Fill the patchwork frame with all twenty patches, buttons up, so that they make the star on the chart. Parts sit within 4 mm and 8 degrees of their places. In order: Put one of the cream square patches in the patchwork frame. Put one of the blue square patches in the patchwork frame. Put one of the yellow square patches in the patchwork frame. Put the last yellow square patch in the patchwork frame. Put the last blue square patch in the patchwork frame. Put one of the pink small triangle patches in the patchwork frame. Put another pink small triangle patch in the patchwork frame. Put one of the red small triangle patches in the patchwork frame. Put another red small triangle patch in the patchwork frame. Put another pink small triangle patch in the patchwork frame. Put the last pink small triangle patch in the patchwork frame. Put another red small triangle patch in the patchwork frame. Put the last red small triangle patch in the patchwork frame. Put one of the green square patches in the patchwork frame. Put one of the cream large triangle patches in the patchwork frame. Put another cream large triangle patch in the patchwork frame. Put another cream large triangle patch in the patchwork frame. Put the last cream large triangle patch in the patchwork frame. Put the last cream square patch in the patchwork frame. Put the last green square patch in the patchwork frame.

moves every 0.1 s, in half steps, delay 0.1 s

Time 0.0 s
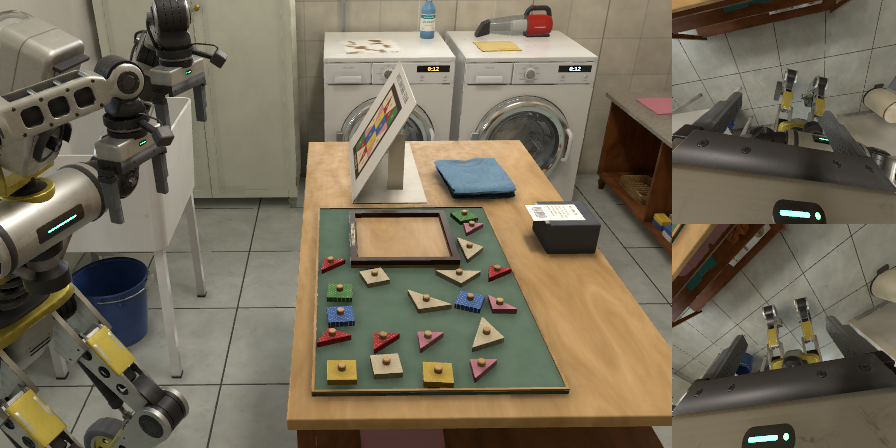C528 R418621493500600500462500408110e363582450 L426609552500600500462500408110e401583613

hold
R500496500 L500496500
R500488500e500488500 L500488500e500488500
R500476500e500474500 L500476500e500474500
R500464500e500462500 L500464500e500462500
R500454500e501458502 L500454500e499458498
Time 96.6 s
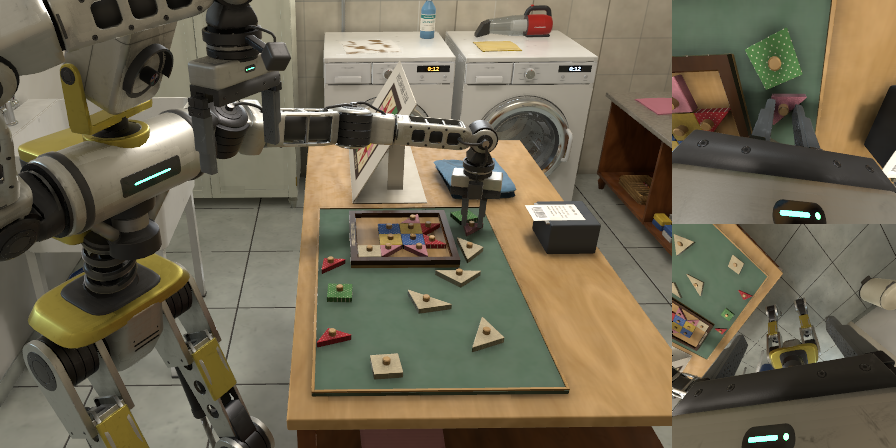C528 R470579445500600500443500418110e407540414 L580680583500600500596500473025e509617577

hold
hold
hold
L500498500
L500484500
L497466499500496500500
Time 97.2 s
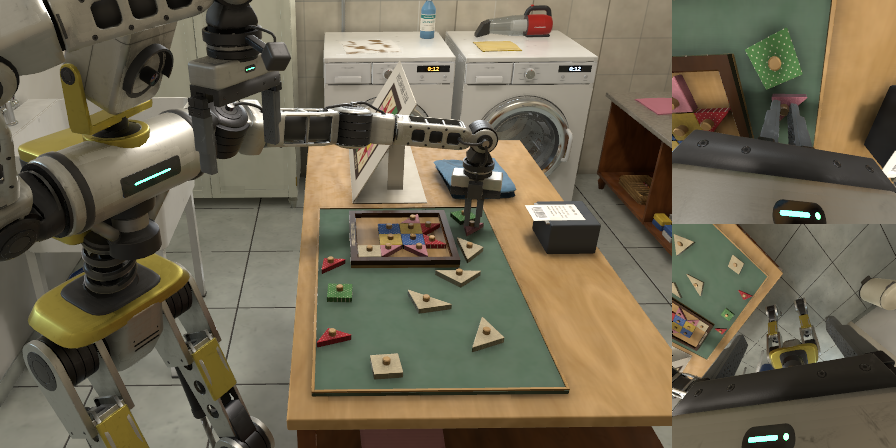C528 R470579445500600500443500418110e407540414 L580680583500600500596500473013e509617577

L485452502500486500500
L471448502500476500500
L463460504500468500500
L461476504498464501500
L460488502498462501500
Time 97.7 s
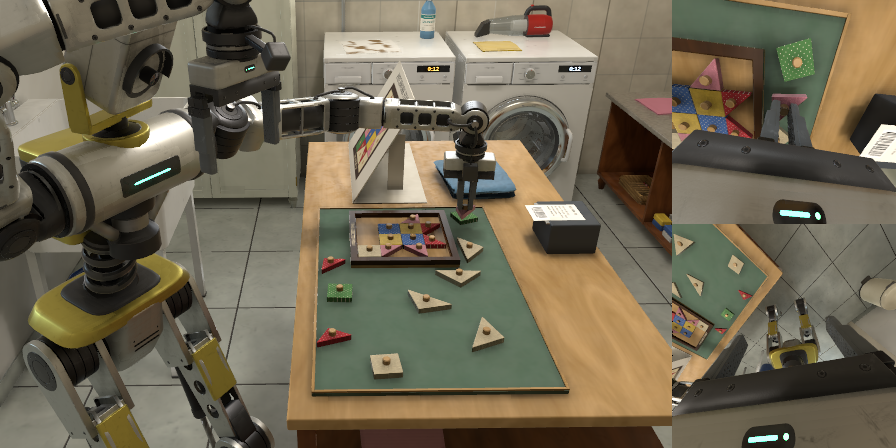C528 R470579445500600500443500418110e407540414 L574669583500600501600500492013e503612586

L458494503498462501500
L458498503500464500500
L458500503500464500500
L458500503500462500500
L458500503498462501500
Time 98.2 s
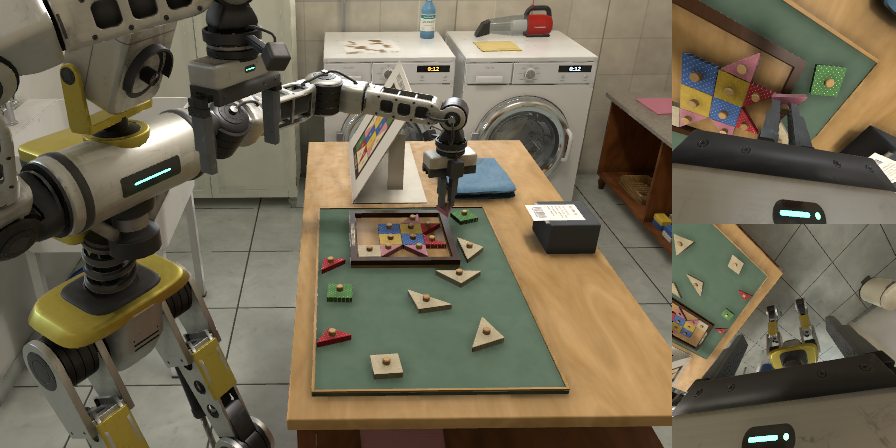C528 R470579445500600500443500418110e407540414 L563668584500600501597500526013e494604596

L459500505498464501500
L459500505500464500500
L458500503500464500500e465476520
L460500502500462500500
L461500504500462500500
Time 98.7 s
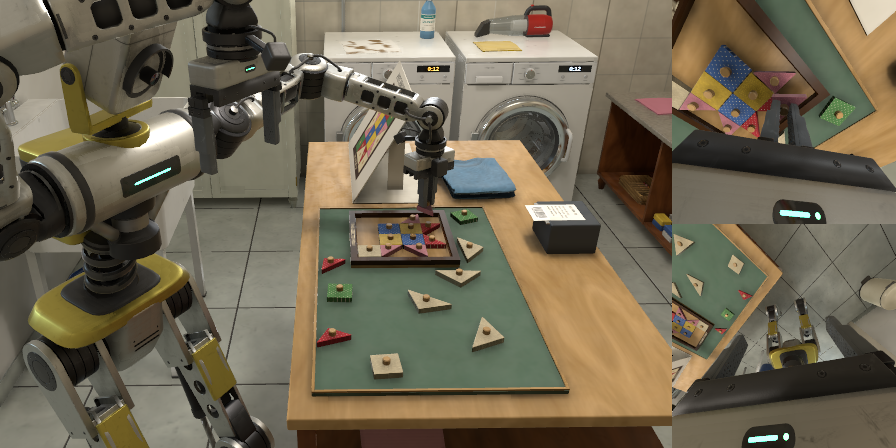C528 R470579445500600500443500418110e407540414 L552668585500600500582500557013e485596602

L459500505501464502500
L459498505500464500500
L458500503498464501500
L458500503498462501500
L461502504500462500500
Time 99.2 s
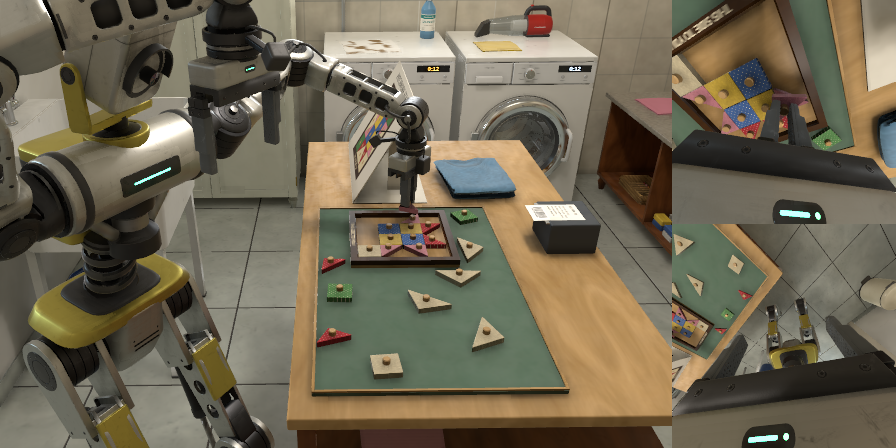C528 R470579445500600500443500418110e407540414 L541668586500600500558500581013e477590605

L459504505500464500500
L459506505500466500500
L465508503500468500500
L471512502500474500500
L479518500500482500500
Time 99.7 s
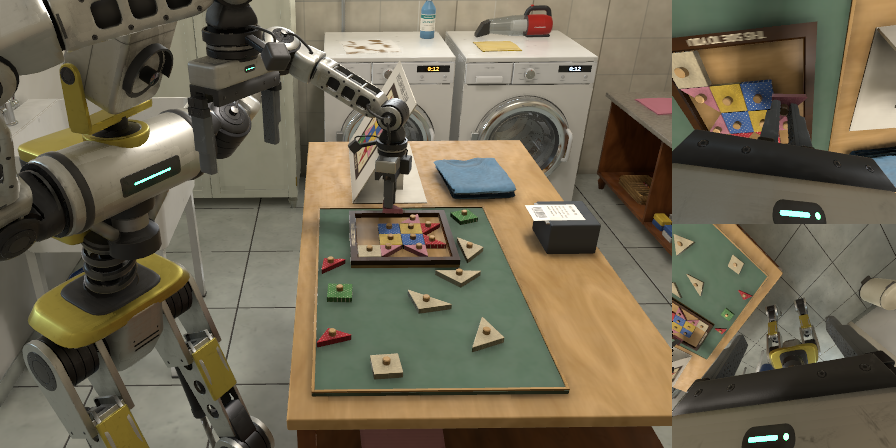C528 R470579445500600500443500418110e407540414 L531669587500600500529500596013e470583606

L488520502500490500500
L496518500
L500512500
L500506500
L500504500
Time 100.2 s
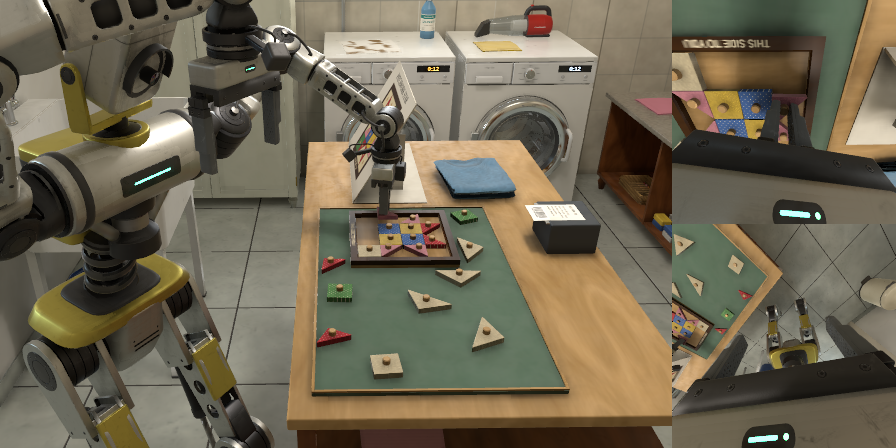C528 R470579445500600500443500418110e407540414 L529673588500600500523500597013e469583606

L500502500
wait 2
L500502500
L500506500
L500508500
L500510500
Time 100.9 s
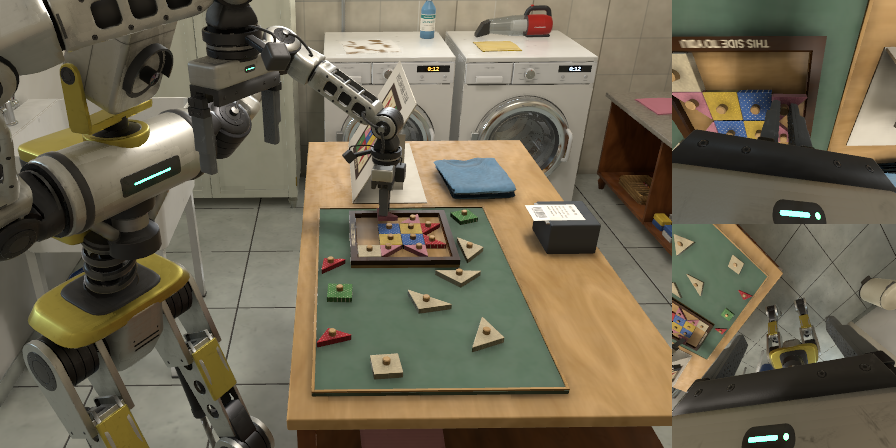C528 R470579445500600500443500418110e407540414 L529674588500600500523500597013e470583606

L500512500
L502512499
L502510499
L499510498
L498508501
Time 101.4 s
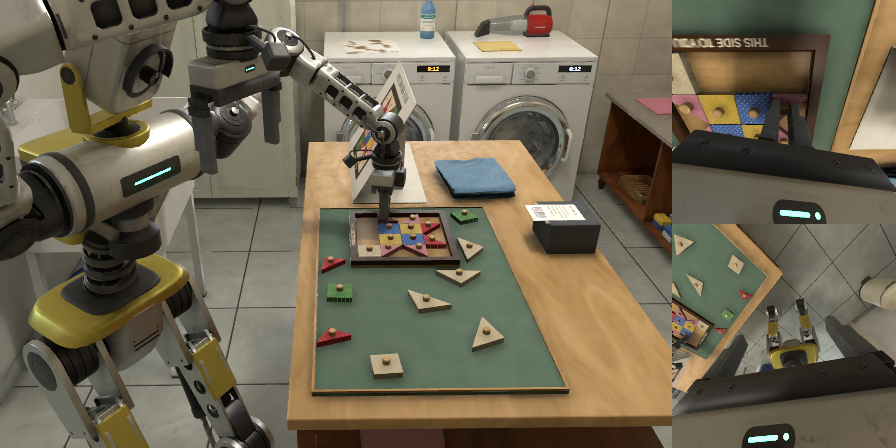C528 R470579445500600500443500418110e407540414 L529677587500600500523500597013e471584606

L500504500
hold
hold
L500500500500498500513
hold
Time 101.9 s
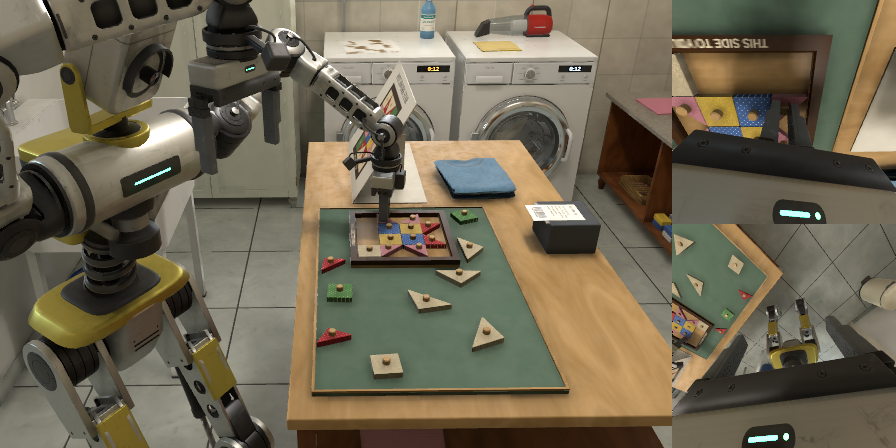C528 R470579445500600500443500418110e407540414 L529678587500600500523500597013e471584606

L500500500500500500500
hold
L499492498
L498476497
L488464482501502502500e481492504
L467464454500504504500
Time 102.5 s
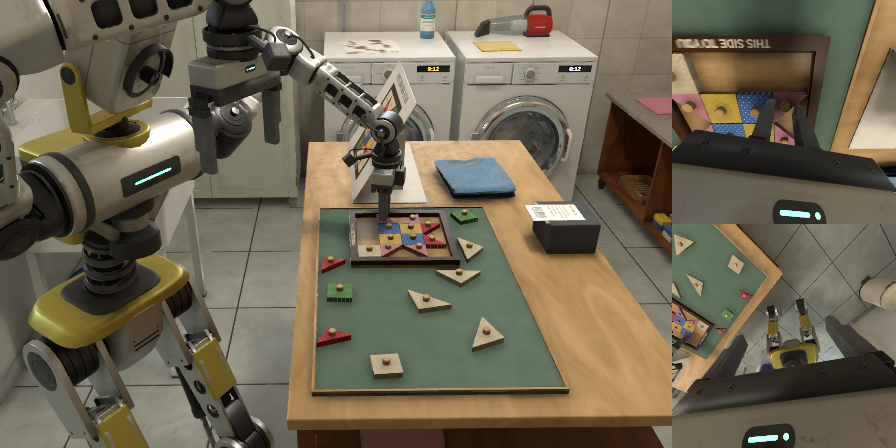C528 R470579445500600500443500418110e407540414 L529675587500600501523500597026e470583606

L452472431501504506500
L441486419501506506500
L437498412501506506500
L436502410502506508500
L438500409502506508500e526516497
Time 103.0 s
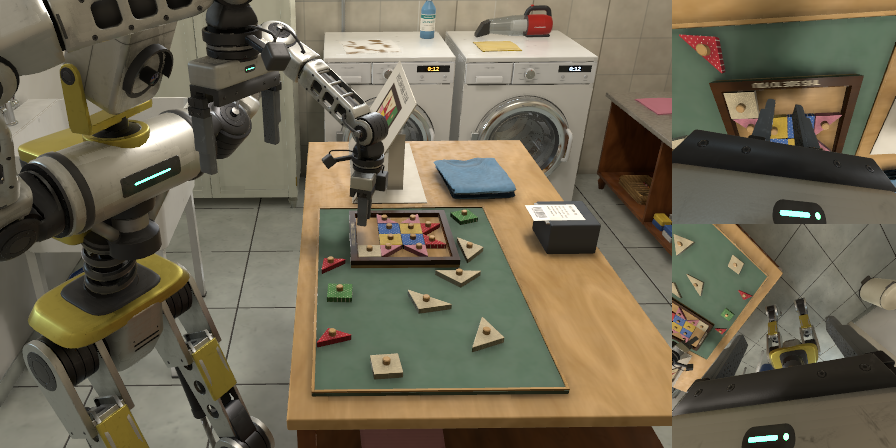C528 R470579445500600500443500418110e407540414 L514670567495600502528499596026e468580606

L439500411501506506500e530528500
L442504418501506506500
L451510429501506506500
L465514449500504504500
L479520471499502503500
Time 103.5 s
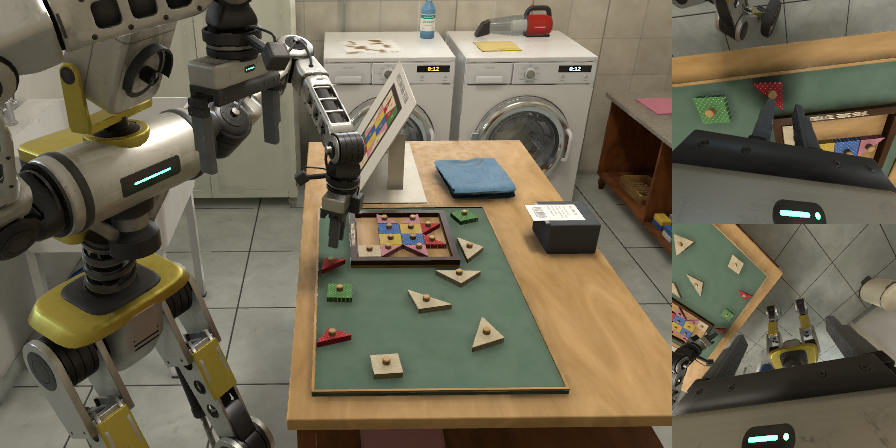C528 R470579445500600500443500418110e407540414 L499671546490599505533499594026e477587605

L490518487
L497512495
hold
hold
hold
L501518502
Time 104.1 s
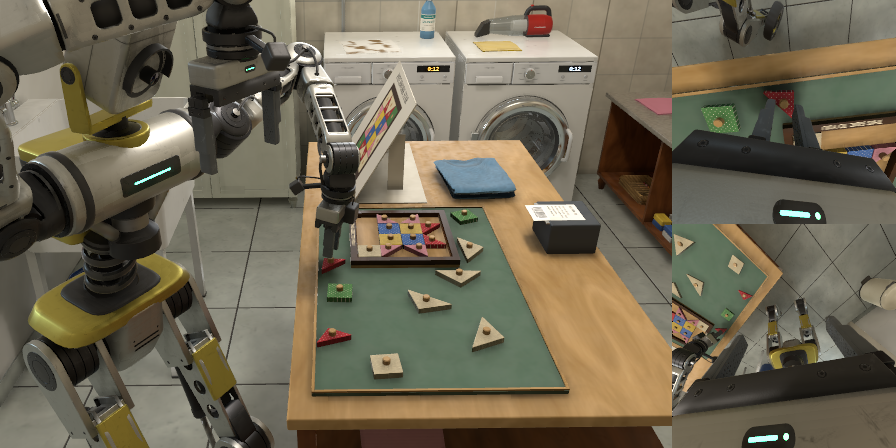C528 R470579445500600500443500418110e407540414 L497675543489599504534500594026e481591603

L501534502
L501530502
L500514500
hold
L500500500
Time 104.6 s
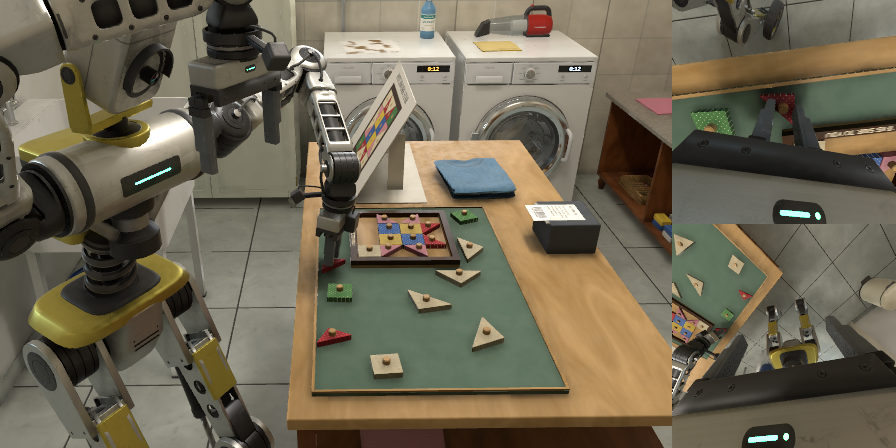C528 R470579445500600500443500418110e407540414 L498680544489599504533500594026e483593602

L500500500500500500475
hold
hold
hold
L501498502
L501484502
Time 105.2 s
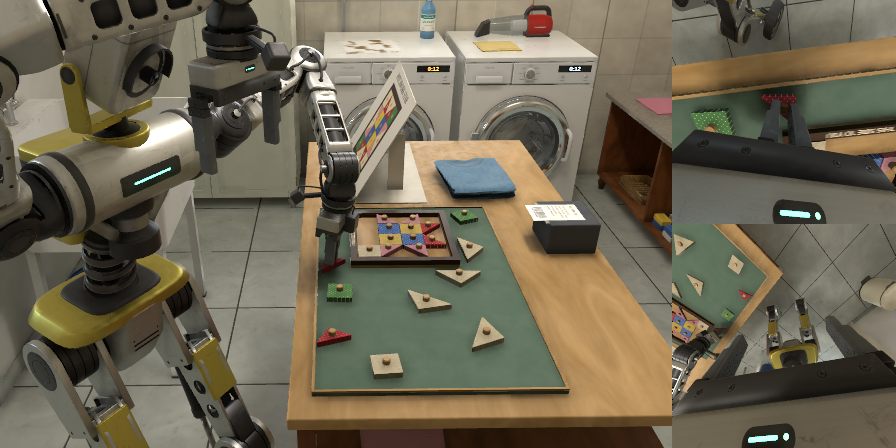C528 R470579445500600500443500418110e407540414 L497680544489599504533500594013e483593602

L504466503500504500500
L506454510500514500500
L512450521501526502500
L517462530501532502500
L520476532500536500500
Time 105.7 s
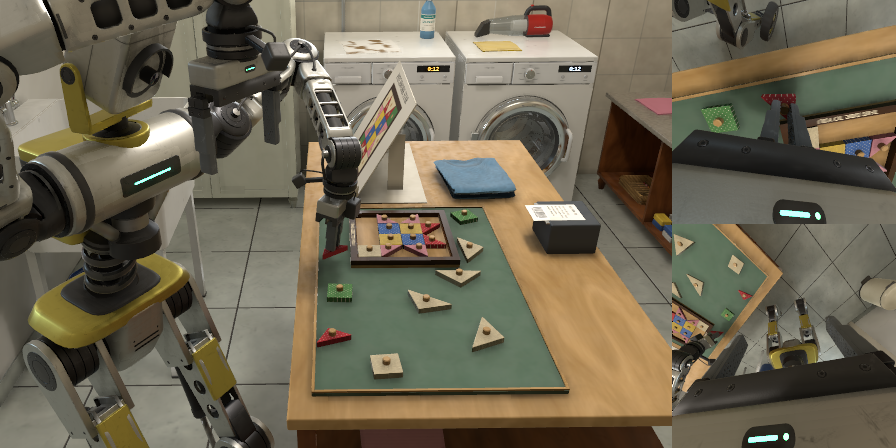C528 R470579445500600500443500418110e407540414 L499671546489599505543500590013e479588604

L520488532500538500500
L519494530500536500500
L520498532500536500500
L520498532500538500500
L520498532500538500500
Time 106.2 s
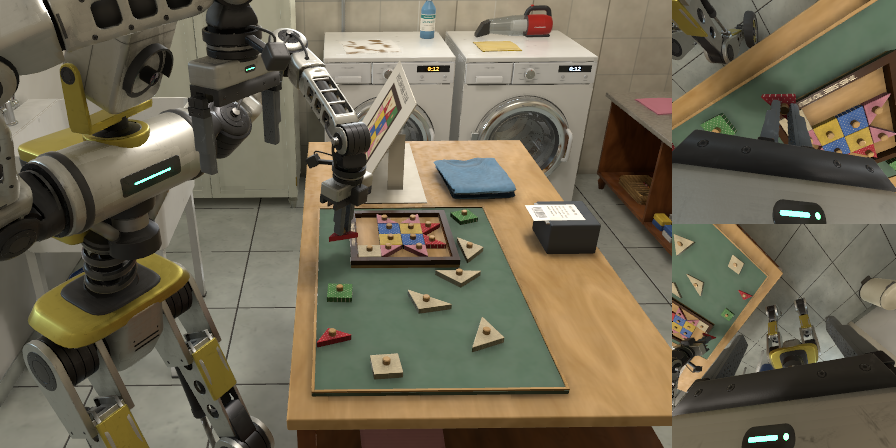C528 R470579445500600500443500418110e407540414 L504667554491599509570500571013e474583605

L518500531500536500500e486496503
L519500533500536500500
L519500530500538500500
L519500530502538499500
L519500530502536499500
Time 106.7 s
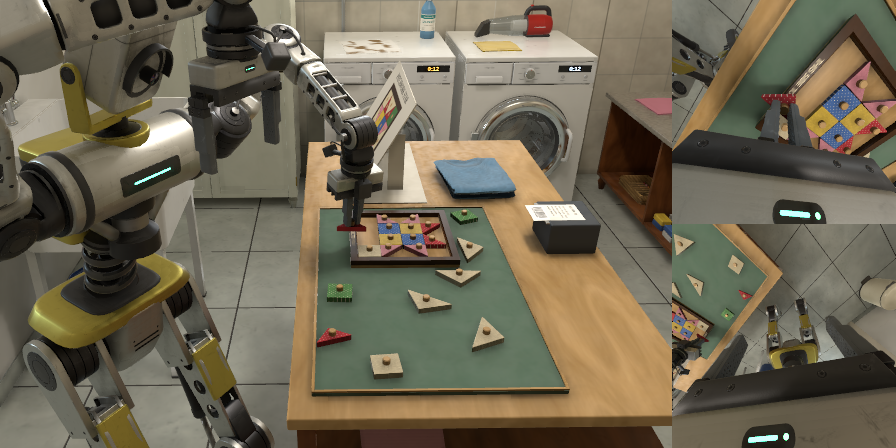C528 R470579445500600500443500418110e407540414 L510667563494599511590500543013e470581606

L520500532500536500500
L519500530500536500500
L519500530500536500500
L519502530500538500500
L520504532500538500500
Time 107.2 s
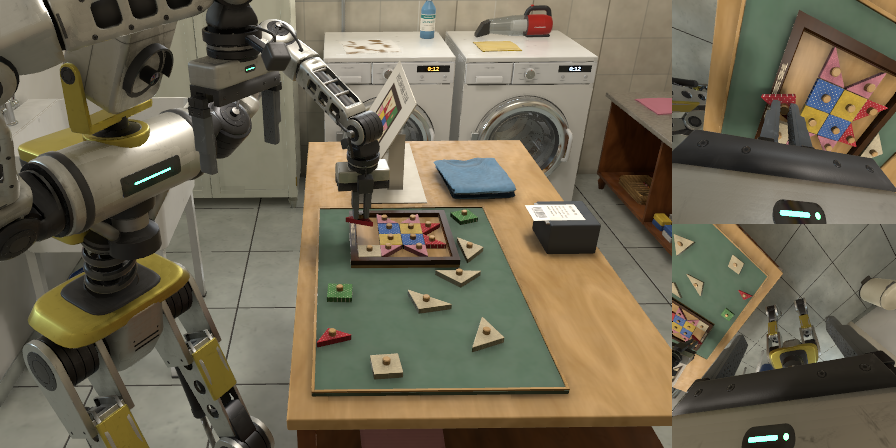C528 R470579445500600500443500418110e407540414 L515667571499599512599500511013e467579606

L519506530500536500500
L517508527500532500500
L514512522500526500500
L511518515500518500500
L505520509500510500500
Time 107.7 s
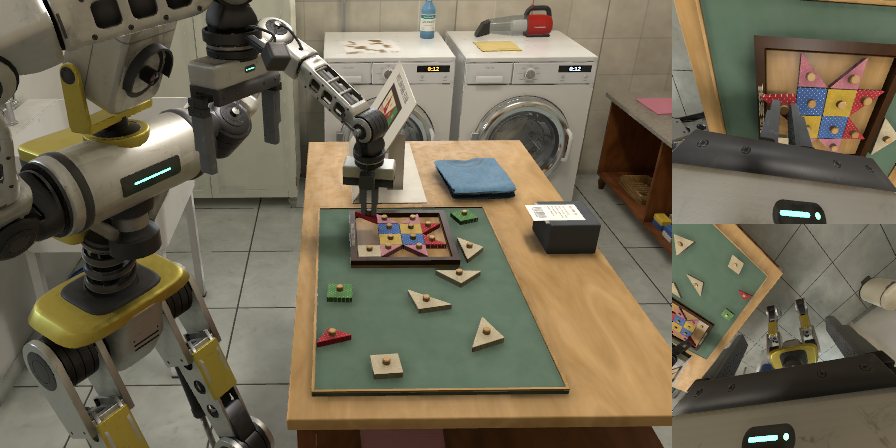C528 R470579445500600500443500418110e407540414 L520669578502599512598500480013e466578606

L502516503
L500512500
L501508497500500500500
L500504500
hold
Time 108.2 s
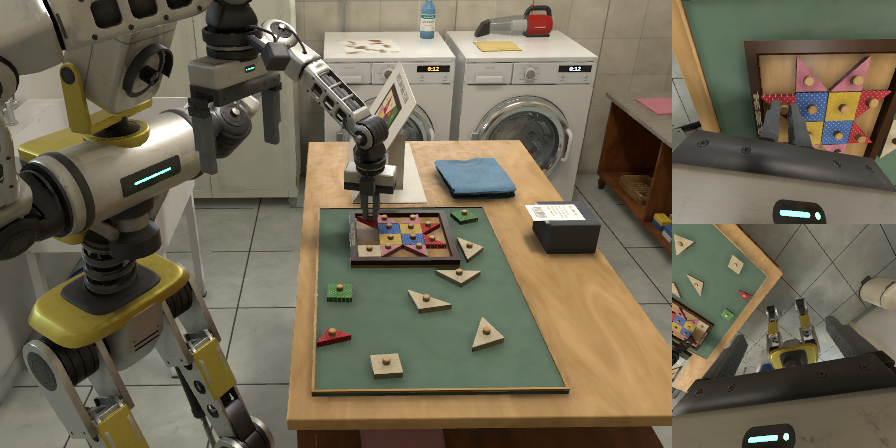C528 R470579445500600500443500418110e407540414 L521673579503599512597500476013e468580606

hold
L500500500
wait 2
L499504498
L501508497
L501510497
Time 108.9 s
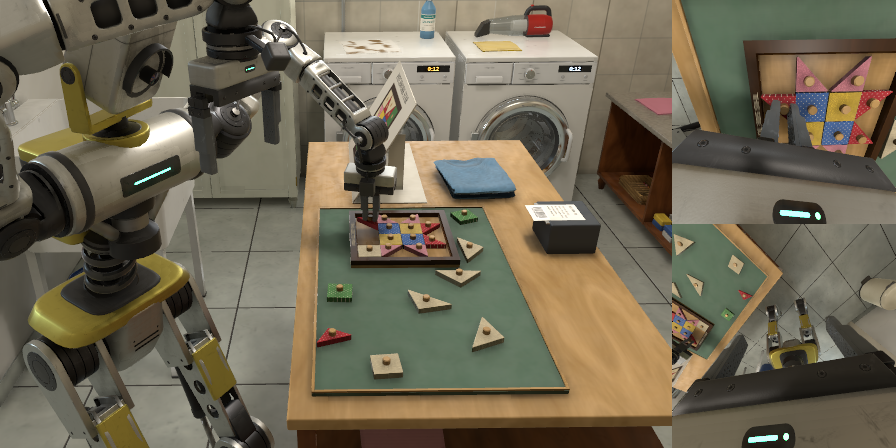C528 R470579445500600500443500418110e407540414 L520674579503599512597500476013e468580606

L500510500
L500512500e504510503
L502512499
L502512499
L500510500
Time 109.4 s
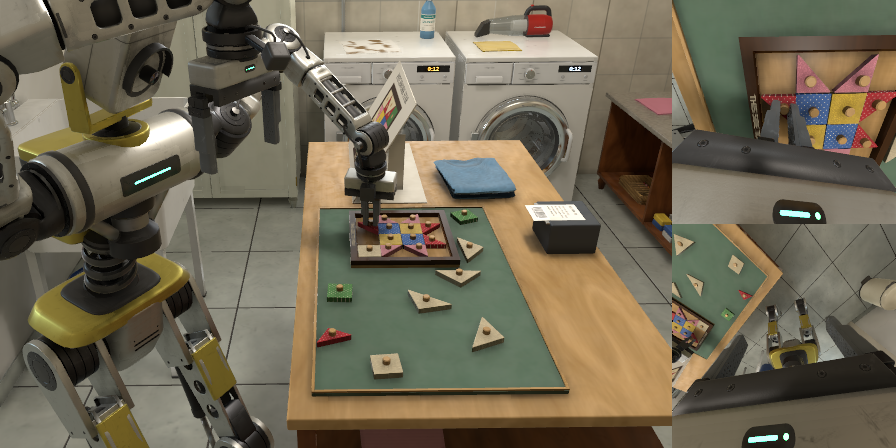C528 R470579445500600500443500418110e407540414 L521677579503599512597500476013e470582606

L500506500
hold
hold
L500500500500502500513
hold
hold
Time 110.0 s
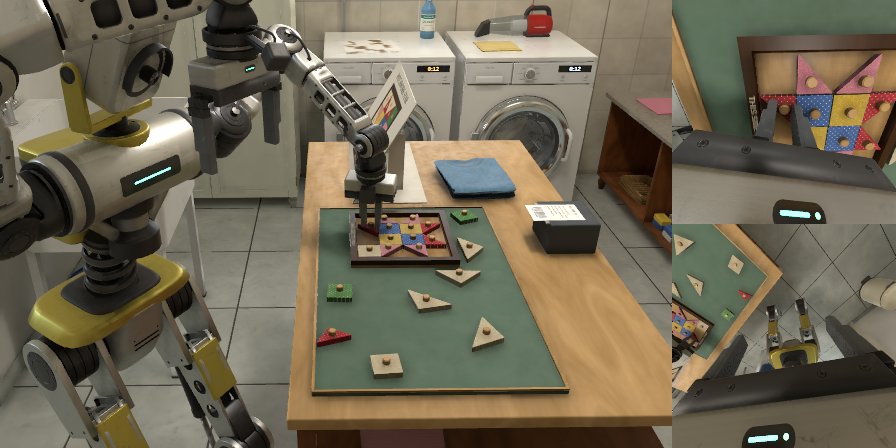C528 R470579445500600500443500418110e407540414 L521678579503599512597500475026e471582606

hold
L501492497
L500476496500498500500
L495466478500492500500
L487464448498482501500
L482474418496474500500
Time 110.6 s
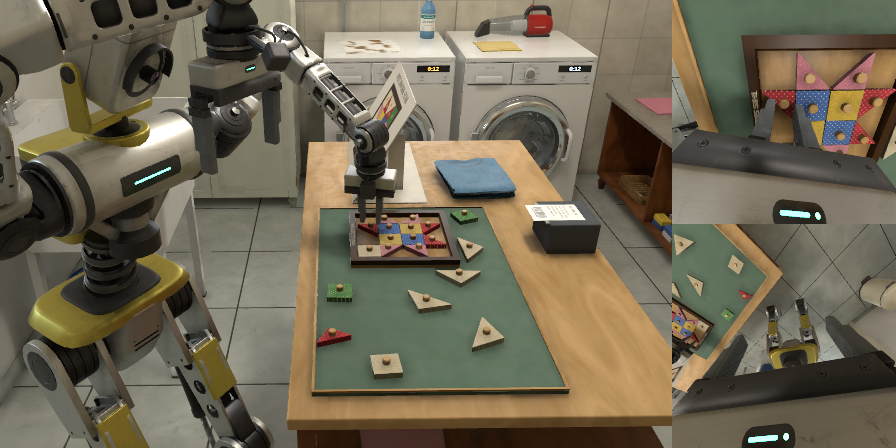C528 R470579445500600500443500418110e407540414 L520674577503599512597500477026e469581606

L479488402496470500500
L478498395497468499500
L477502394497466499500
L477500394496464500500
L477500394496464500500
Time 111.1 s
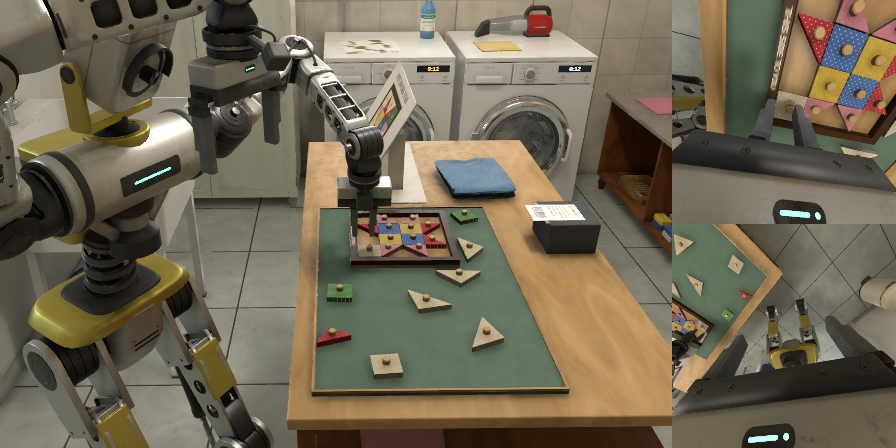C528 R470579445500600500443500418110e407540414 L515670552500600509600500504026e479589604

L477500394496466500500
L479502393496466500500
L479502393496466497500
L479500393496466497500
L477500394496466497500e564574409
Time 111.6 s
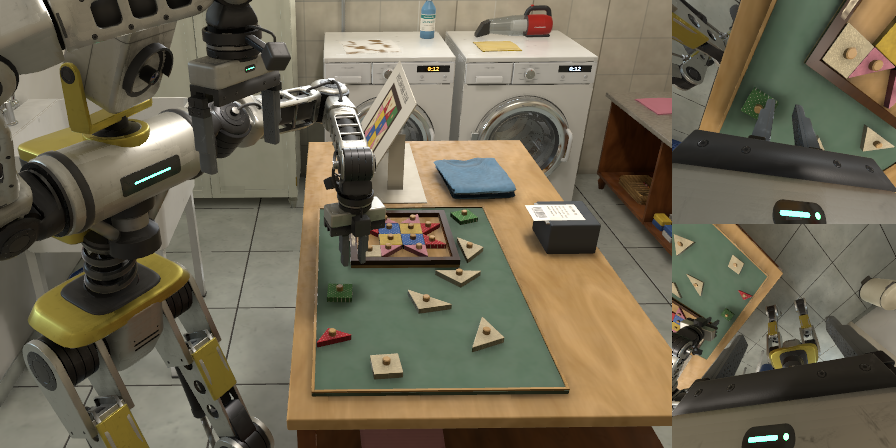C528 R470579445500600500443500418110e407540414 L508670524498600505594500535026e498611592

L477500394496466497500e557564402
L477502394496466497500e548558393
L477502394497466499500
L479504402497468499500e530534398
L483508416496472497500e522512417
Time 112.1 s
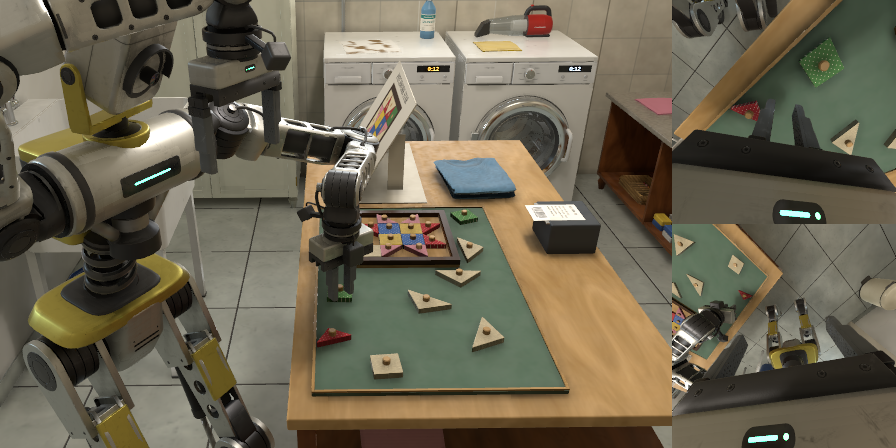C528 R470579445500600500443500418110e407540414 L502671495499600502578500562026e512628564

L487516441496480497500e512508443
L493522467497490499500
L498520488500496500500
L500510496
L499504498
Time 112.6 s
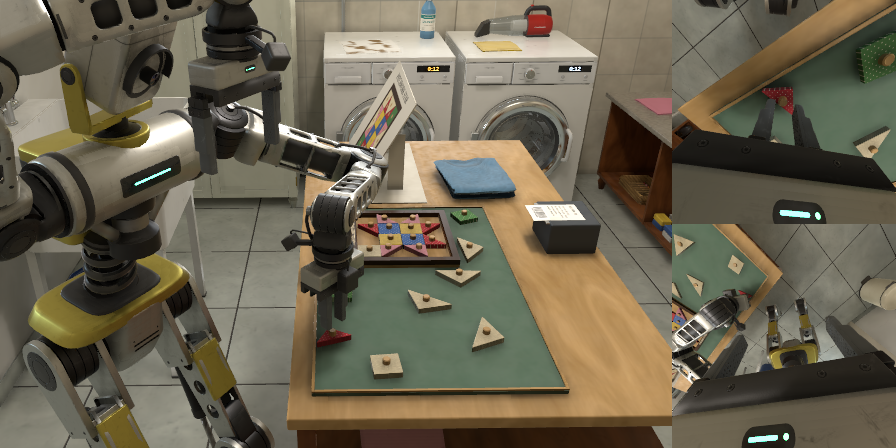C528 R470579445500600500443500418110e407540414 L499675482500600501568500574026e515631551

hold
hold
hold
L499516503
L499532503
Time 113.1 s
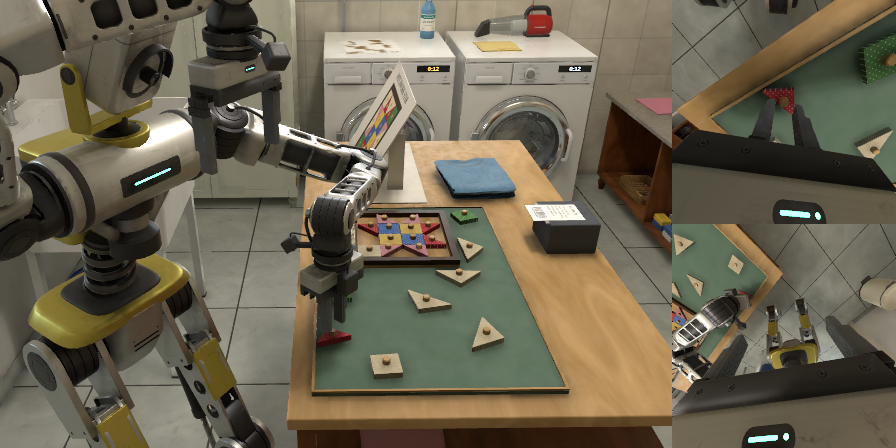C528 R470579445500600500443500418110e407540414 L499675481500600501568500574026e515632550

L499528503
L500514500
hold
hold
L500500500500500500475
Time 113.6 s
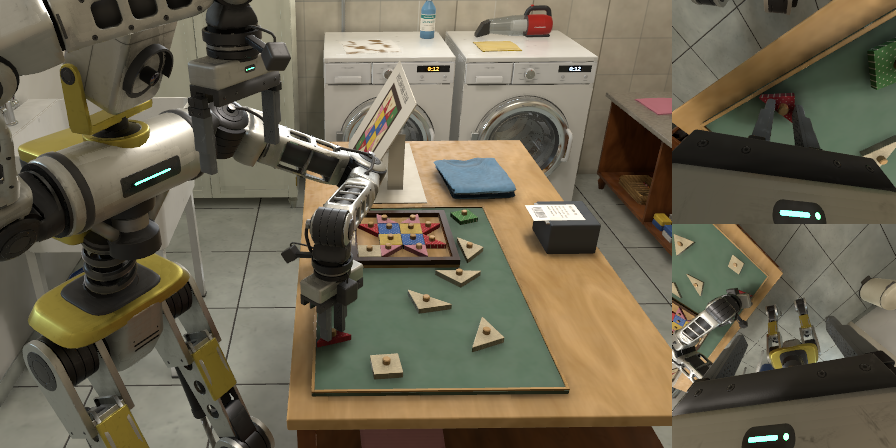C528 R470579445500600500443500418110e407540414 L499680482500600501568499574026e514634551

hold
hold
hold
L500496500
L500482500
L502466503500504500500
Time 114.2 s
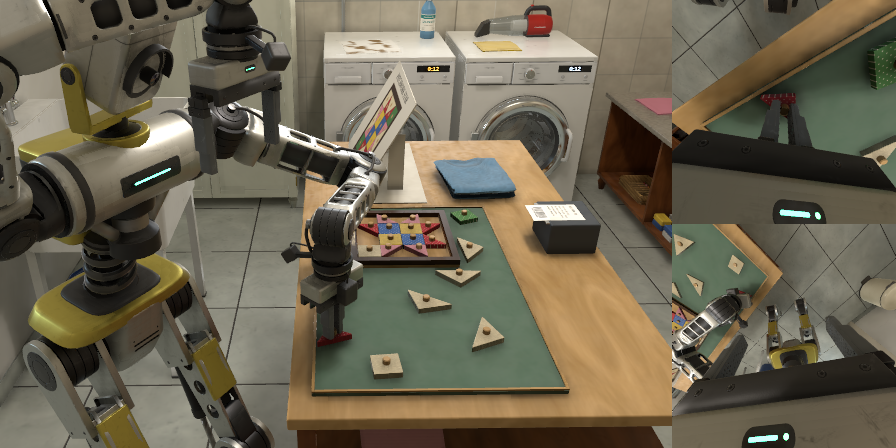C528 R470579445500600500443500418110e407540414 L499680482500600501568499574013e514634551

L503454514500514500500
L506450527500524500500
L508462535498532501500
L510478538500536500500
L510488538500536500500
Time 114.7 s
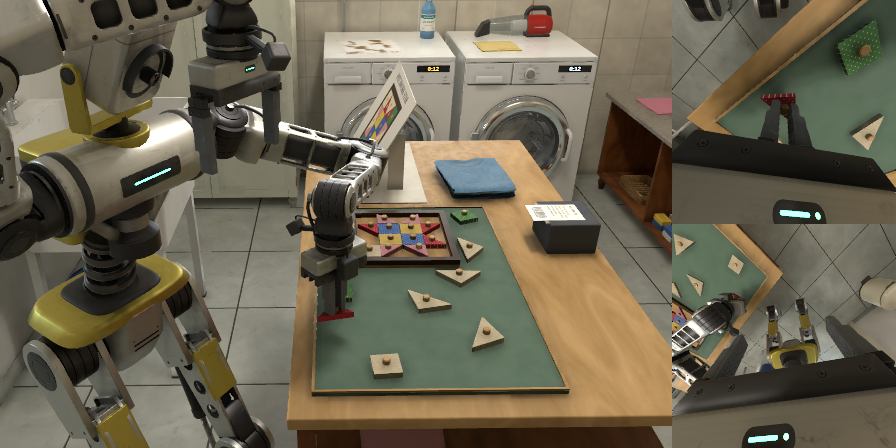C528 R470579445500600500443500418110e407540414 L500669486500600500578500562013e515628556

L510494538500536500500
L510498538501536502500
L510500538501536502500
L510500538500536500500
L508500539500536500500
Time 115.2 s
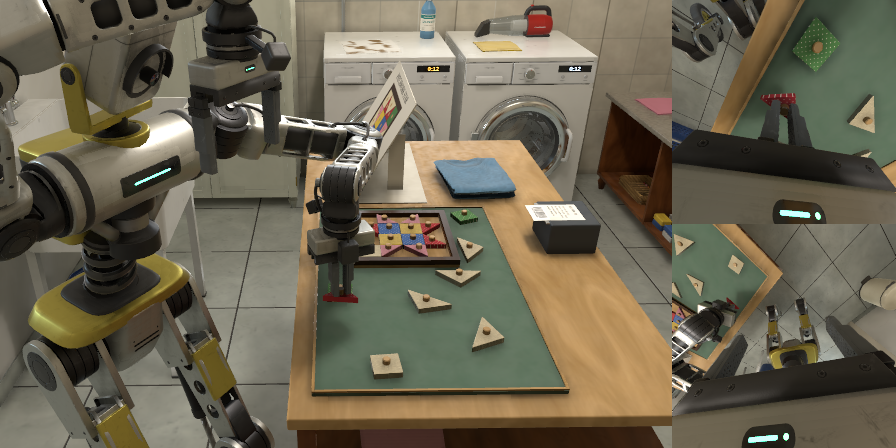C528 R470579445500600500443500418110e407540414 L503668497500600500595500533013e513623567

L510500538500536500500
L510500538500538500500
L511500540500538500500
L511500540500536500500
L510500538500536500500
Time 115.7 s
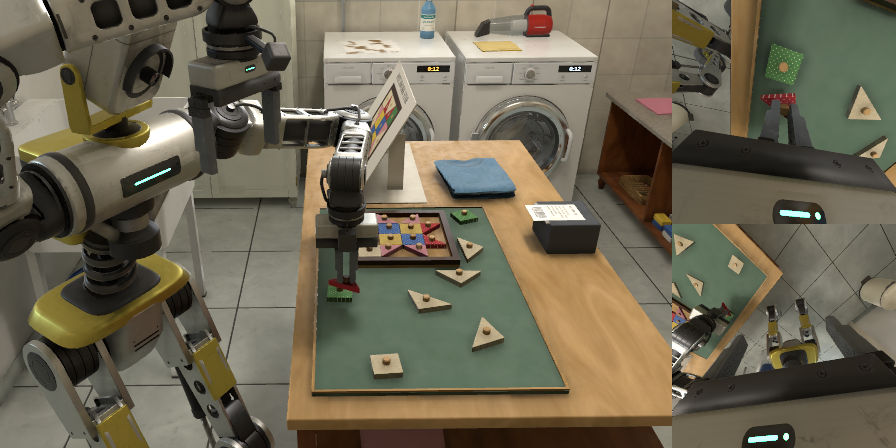C528 R470579445500600500443500418110e407540414 L506668507500600500600500499013e508618579

L510500538500536500500
L510500538500536500500
L510500538500536500500
L510500538500536500500
L510500538501536502500
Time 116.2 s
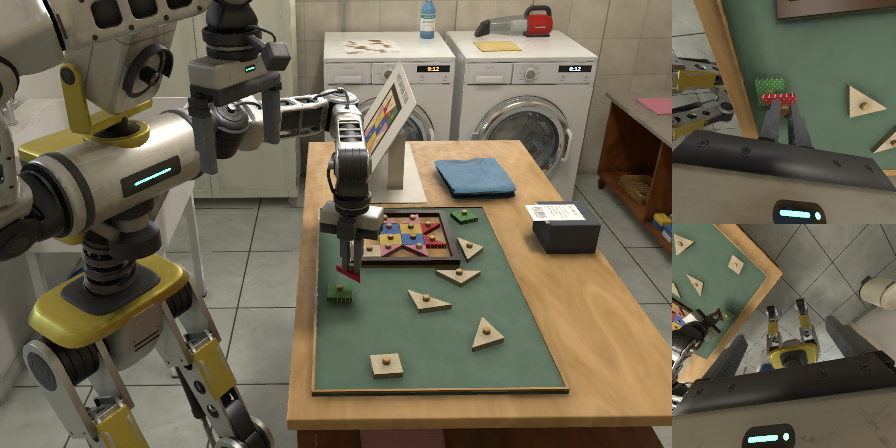C528 R470579445500600500443500418110e407540414 L508668517500600500594500466013e501611589

L510500538501538502500
L510500538500538500500
L509500541500536500500
L508500539500536500500
L510500538500536500500
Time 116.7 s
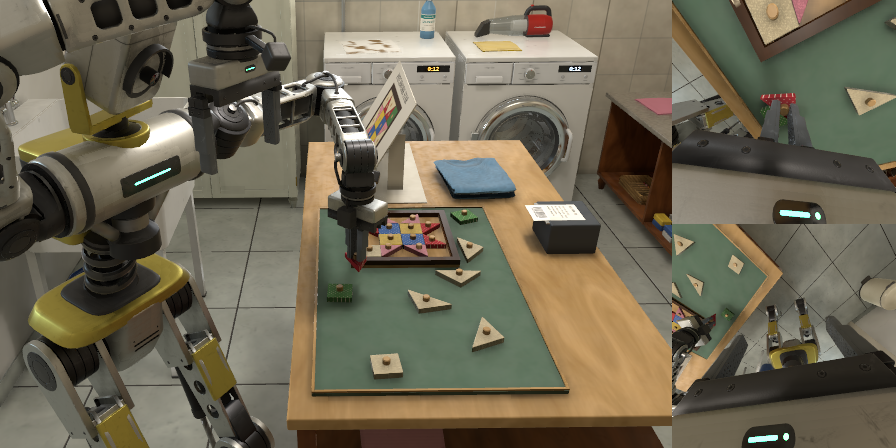C528 R470579445500600500443500418110e407540414 L511668527499600500577501436013e493604597

L510500538502536499500
L511500540500536500500
L510500538500538500500
L510498538500538500500
L510498538500536500500
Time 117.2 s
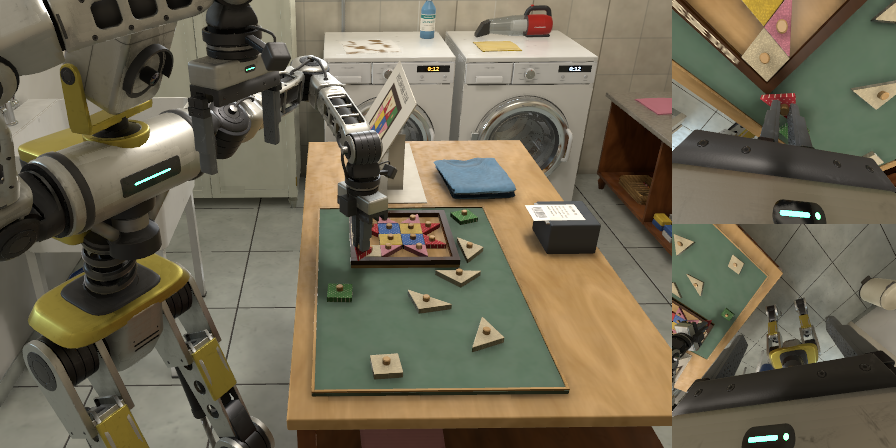C528 R470579445500600500443500418110e407540414 L514668538500600500552500414013e485597602

L511500540500536500500
L511500540500536500500e474486510
L510500538500536500500
L510500538500536500500
L508502539502538499500
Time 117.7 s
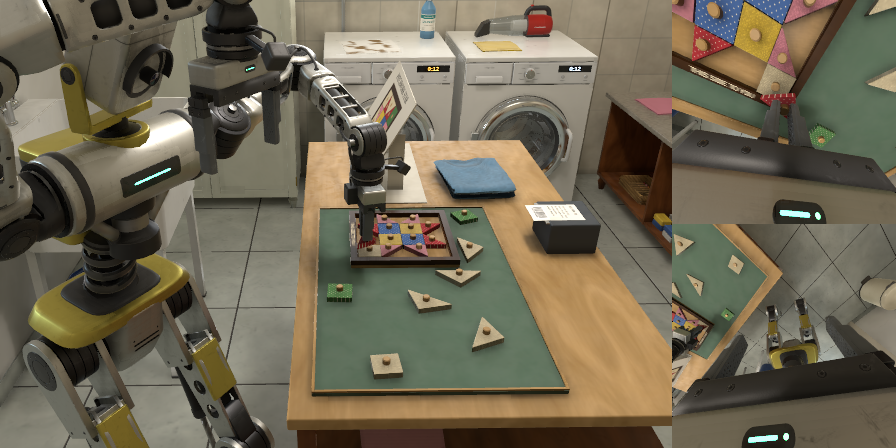C528 R470579445500600500443500418110e407540414 L517668548500600500521500402013e478592605

L510502538502538499500
L510502538500536500500
L510504538500534500500
L508508535501532502500
L507512528500528500500
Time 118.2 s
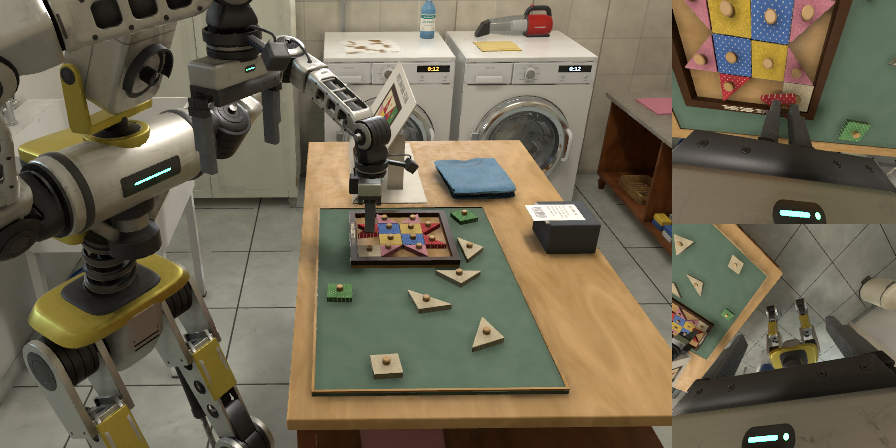C528 R470579445500600500443500418110e407540414 L519668558500600500487500401013e472587607

L505518518500518500500
L503520510500510500500
L502518503
L501512502
L500508500
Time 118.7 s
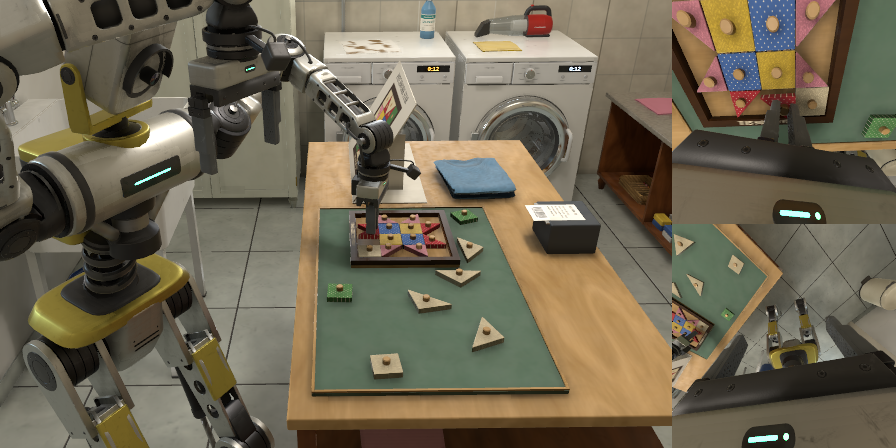C528 R470579445500600500443500418110e407540414 L520673563500600500472500404013e472587606

hold
hold
hold
L500502500
L497506499500502500500
L497510499
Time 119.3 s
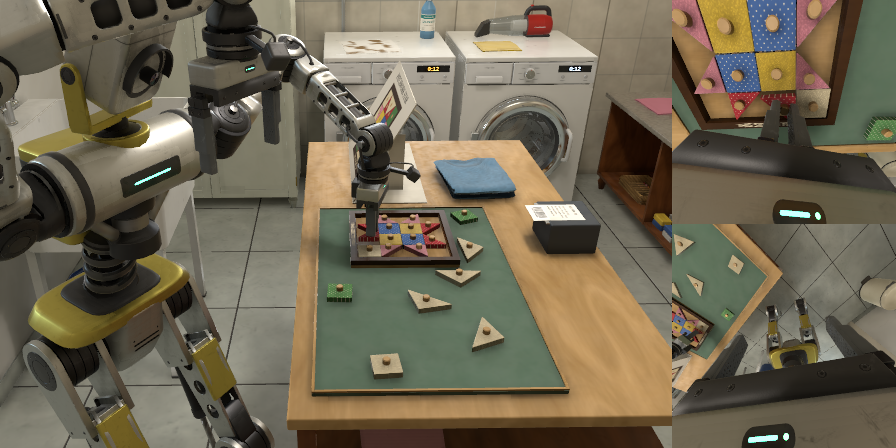C528 R470579445500600500443500418110e407540414 L520674563500600500472500404013e473587606

L499510498
L502510499
L503512501
L503512501
L500512500
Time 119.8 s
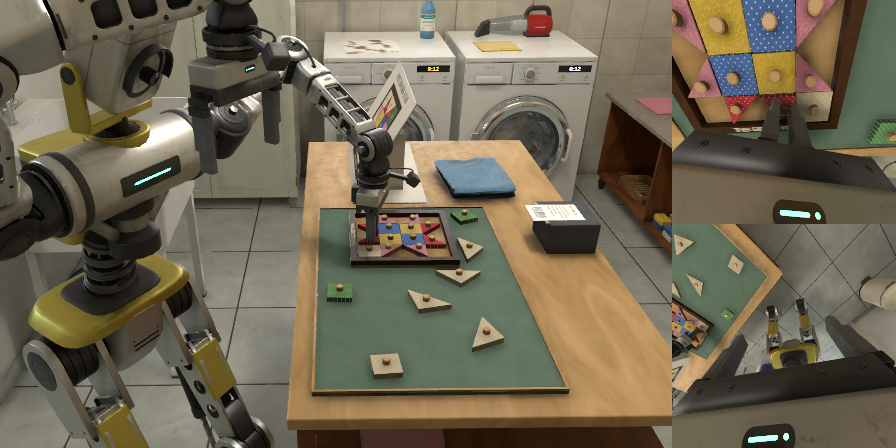C528 R470579445500600500443500418110e407540414 L521677562500600500471500404013e474588606

L500508500
hold
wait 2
L500500500500500500513
hold
hold
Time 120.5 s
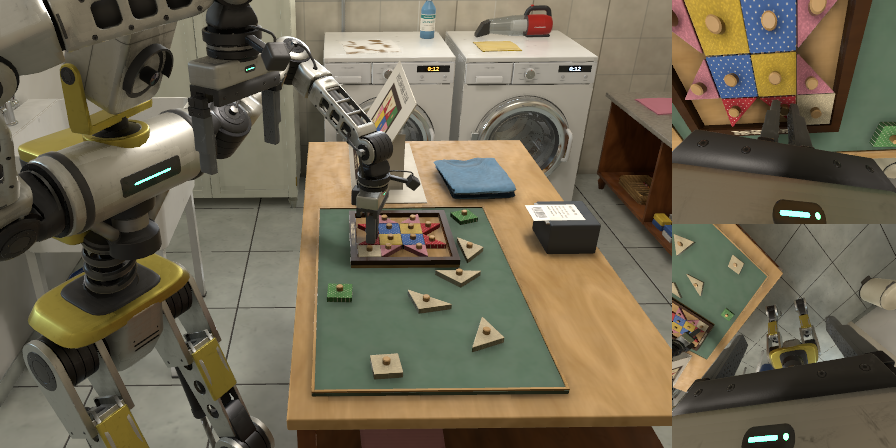C528 R470579445500600500443500418110e407540414 L521678562500600500471500404017e475588606

hold
L499492498
L501478497
L494468481500496500500
L482464455500492500500
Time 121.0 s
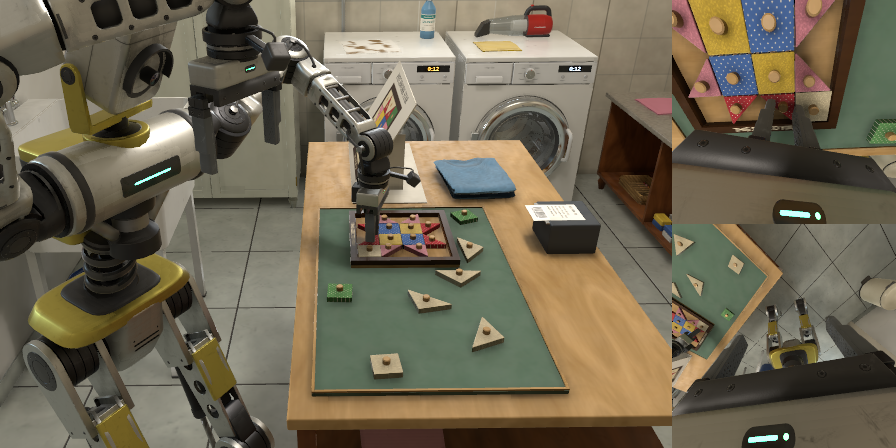C528 R470579445500600500443500418110e407540414 L521675562500600500472500404026e474588606

L473470431500488500500e515520498
L468484415500484500500
L465496405500482500500
L461500402500482500500
L462502404500482500500
